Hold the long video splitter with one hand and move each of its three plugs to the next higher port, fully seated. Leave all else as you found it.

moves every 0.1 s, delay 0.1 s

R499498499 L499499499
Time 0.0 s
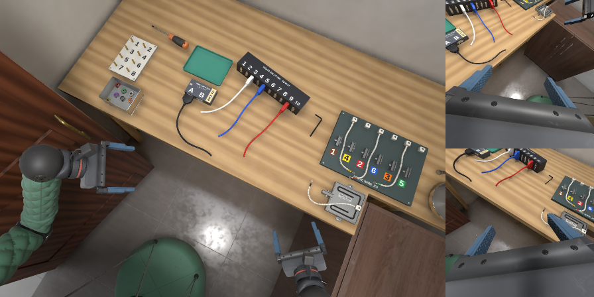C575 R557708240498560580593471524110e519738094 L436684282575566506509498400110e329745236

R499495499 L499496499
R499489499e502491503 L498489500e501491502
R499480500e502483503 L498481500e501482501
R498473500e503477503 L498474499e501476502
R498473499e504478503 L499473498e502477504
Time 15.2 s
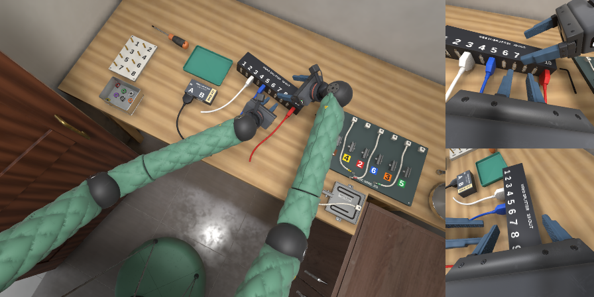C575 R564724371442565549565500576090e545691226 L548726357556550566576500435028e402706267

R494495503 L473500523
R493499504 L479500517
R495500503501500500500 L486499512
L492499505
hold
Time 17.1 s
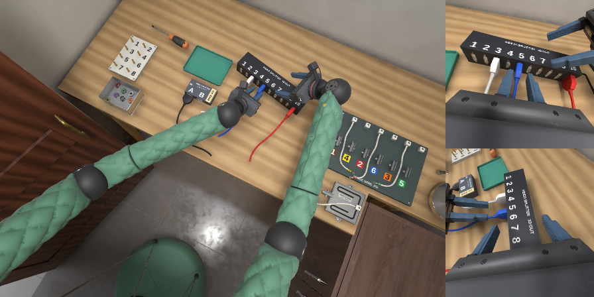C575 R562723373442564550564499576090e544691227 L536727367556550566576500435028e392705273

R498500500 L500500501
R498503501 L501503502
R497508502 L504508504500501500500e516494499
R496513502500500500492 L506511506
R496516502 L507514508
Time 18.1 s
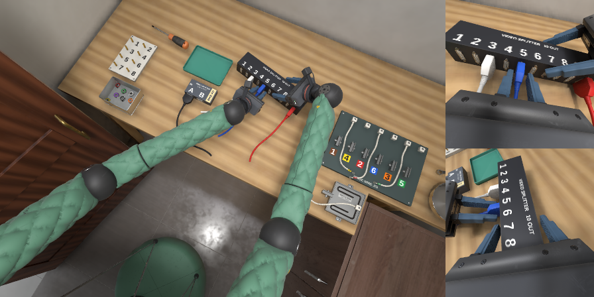C575 R560734375442564550565500576082e541692230 L541737373557550566576500435028e400702272

hold
R499498499500500500460 L498498499500500500472
R499498499500500500460
R499498500500500500460
R499497500500500500460
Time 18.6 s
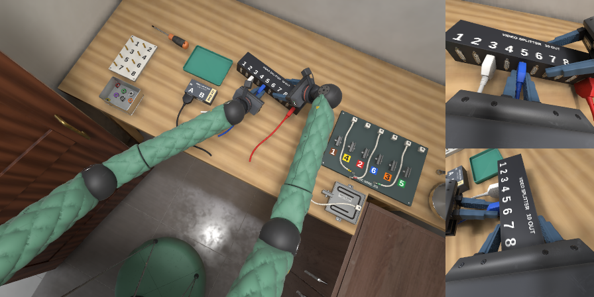C575 R560734375442564550565500576072e541692230 L541737373556550566576500435014e400702272

R499497500500500500490 L500498499
R499497500500500500490
R499497499500500500490
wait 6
R498497500
hold
hold
L498498497
L496498494
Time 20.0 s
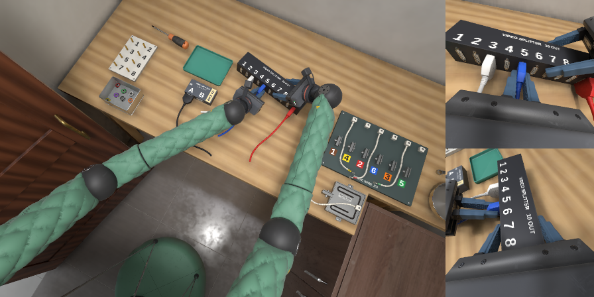C575 R560734375442564550565500576072e541691230 L541737373556550566576500435014e401702272

L493498492
L491498489
R500497501 L490498488
L491498487
L497498489
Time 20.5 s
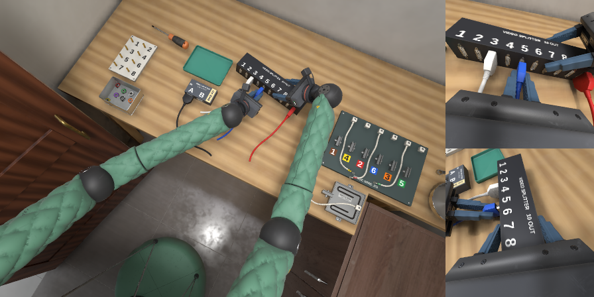C575 R560734375441564549564500577072e541691230 L539737370556550566576500435014e397704271

L505499489
R499497500 L510499490
L512498491
L511497494
L507497498
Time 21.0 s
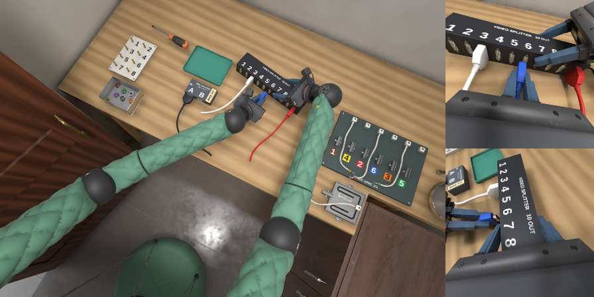C575 R560734375441564549564500577072e541691231 L543738365556550566576500435014e399705269

L503498500
hold
hold
L499498499
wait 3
L501497502
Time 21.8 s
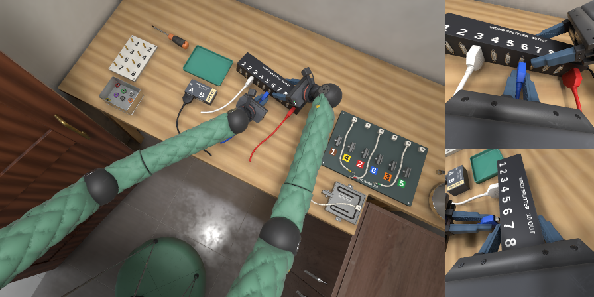C575 R560734375441564549564500577072e541691231 L544738365556550566576500435014e401704269

L503497504
L503497504
L502499503
L501498503
R497497498501500500500 L503497504
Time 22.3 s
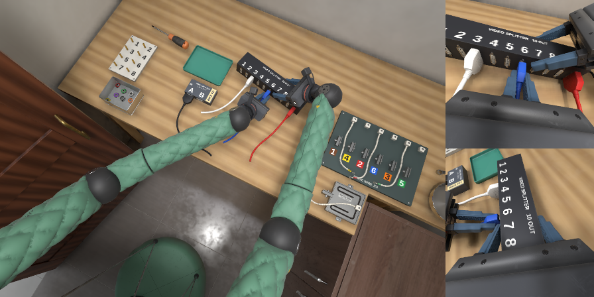C575 R560734375441564549564500577072e541691231 L546738367556550566576500435014e403703270

R496497497501499500500 L504497505
R496497496 L506498507e521488501
R495497495500498501500 L506498507
R493497494499497501500 L507498507
hold
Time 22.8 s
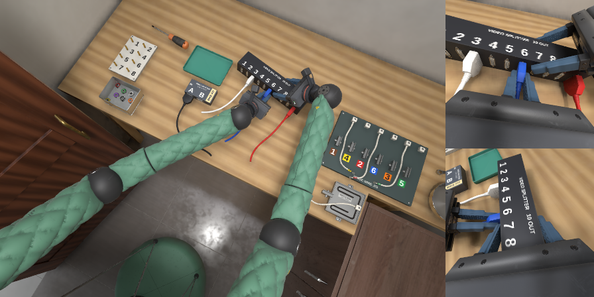C575 R560734375443564551565498576072e541692229 L547738369556551566576500435014e405702270

hold
R495498496 L502497502
R496498497498499502500 L500497499
R497498498 L499497498501500499500
R498498499499500501500 L498497497
hold
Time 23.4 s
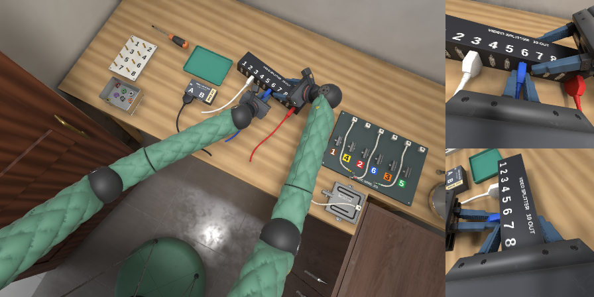C575 R560734375442564550565499576072e541692230 L547738369556551566576500435014e405702270

hold
L498497499500500500500
hold
hold
hold
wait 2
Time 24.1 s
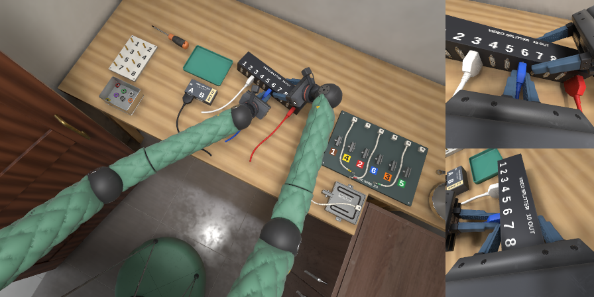C575 R560734375442564550565500576072e541692230 L547738369556551566576500435014e405702270

hold
hold
R498497499500500500511 L498498499500500500510
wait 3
L499497499
R499495499 L498493496
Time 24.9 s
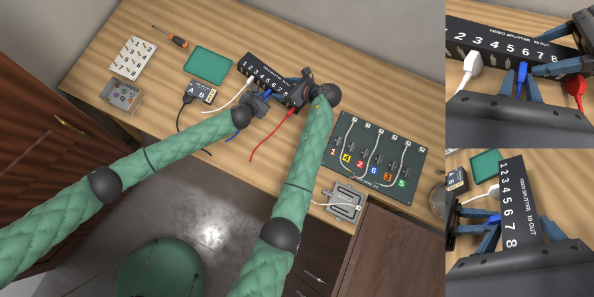C575 R560734375442564550565500576083e541691230 L547738369556551566576500435024e405702270

R499489499 L495487492501500499500
R499482498500500499500 L489480490
R499476498499500498507 L483474490500500499504
R495473502 L475475499
R489474508499500499500 L467482511500501500500
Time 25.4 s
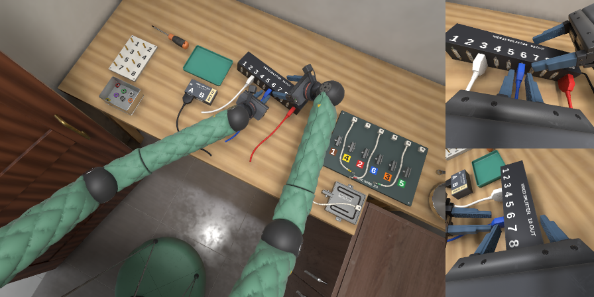C575 R560729375442565549565500576084e542691229 L543731366556550566576500435024e399704270

R484484513499500499500 L465492522e480495514
R481492517499500498500 L468498526
R482499515 L475501523
R486499510499500499500 L482499517
R491498504 L489499509
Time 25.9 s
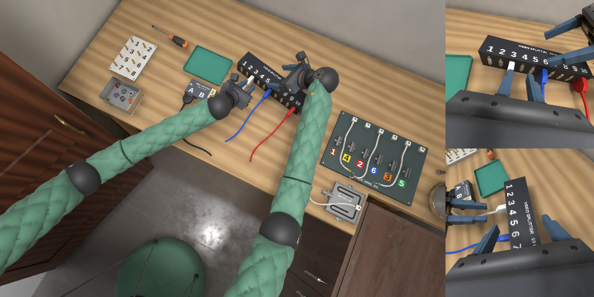C575 R552722382444568548565500576090e540687235 L528727375557550565576500435028e386704276

L495498503
R498498499
hold
hold
hold
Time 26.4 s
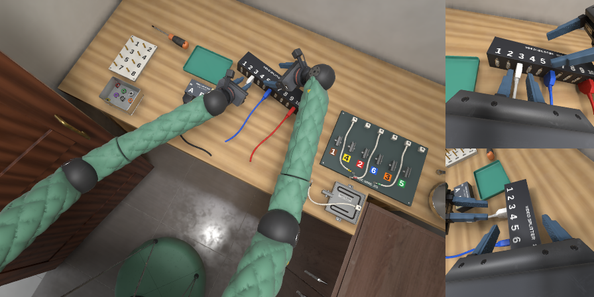C575 R550722383444568547565500576090e539687236 L525727378557550565576500435028e384703278

R499498499 L499498499
hold
hold
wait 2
R499499498
hold
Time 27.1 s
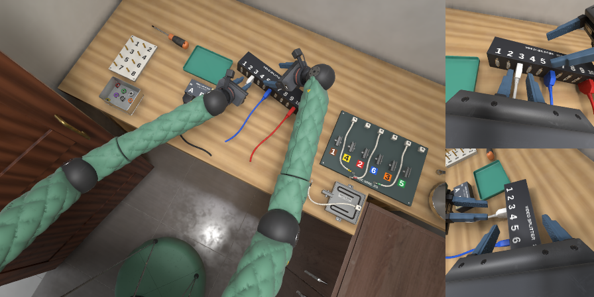C575 R550722383444568547565500576090e539687236 L525727378557550565576500435028e384703278

hold
hold
R497500501 L500501501
R496504502 L502505503
R495510502e489490516 L504510506
R496515502500500500492e487490516 L506513507
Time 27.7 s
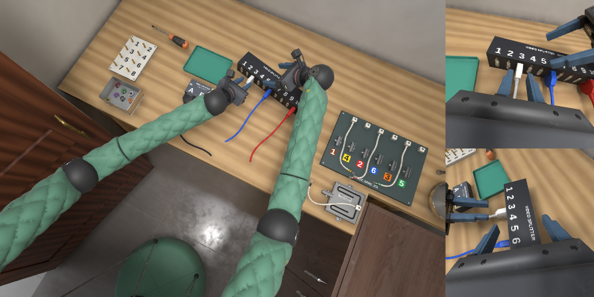C575 R550724384444568547565500576090e539687236 L526729379557550565576500435028e385703278

R495517501 L507514507
R497516501 L506513507
R497512500 L505510506
R497508500 L504506504
L501502502
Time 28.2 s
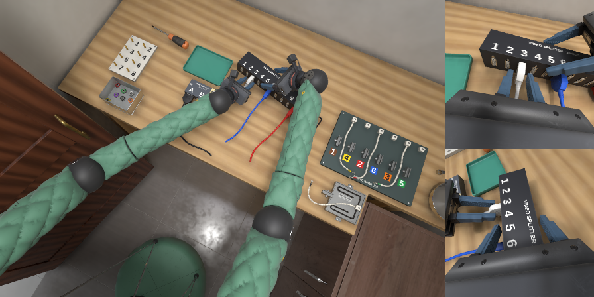C575 R549733385444568547565500576082e535687239 L530737383557550565576500435028e392700278

hold
hold
R499498498500501500460 L499498499500500500472
R499498499501501500460
R499498499501500500460
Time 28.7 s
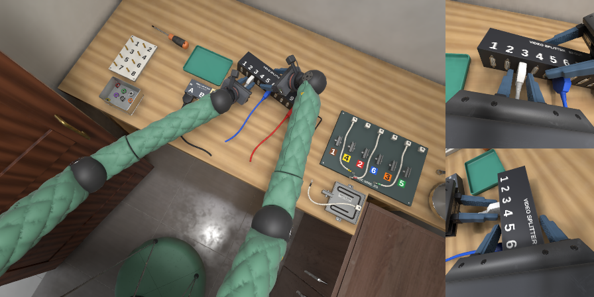C575 R548734385444568548565500576076e535687238 L530737384557550565576500435028e392700278

R499498499500500499490 L499498499
R498498499500500499490
R498498499501500499490
hold
hold
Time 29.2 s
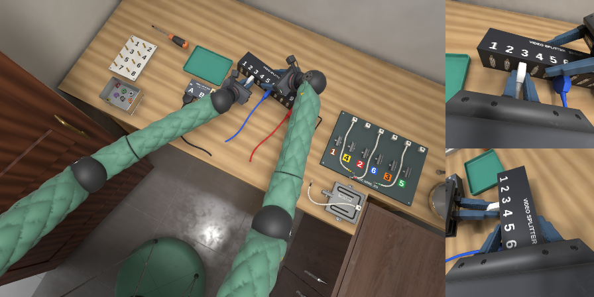C575 R548734385445568548565500576072e535687238 L530737384557550565576500435014e392700278

R499498499
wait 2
L497498497
L495498494
L493498492
L491498490
L490498488
